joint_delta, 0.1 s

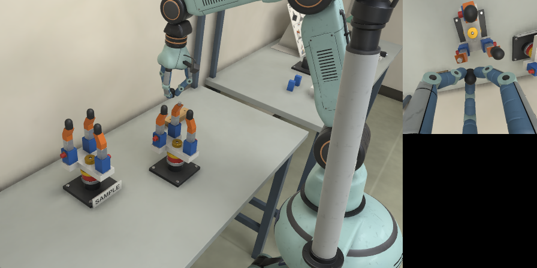R joints -7 12 96 -1 63 -38, 462 55 1063, 1 0 -100, 70 72 1, 14, tips 0 -14 146, 14 8 146, -13 8 146. Torso joints 253. Base. Camera -138 848 1609, 43 -70 -57, -81 -58 11

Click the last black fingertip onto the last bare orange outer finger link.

R514478527502502489486t500516491i480488487m520488487 B500500500
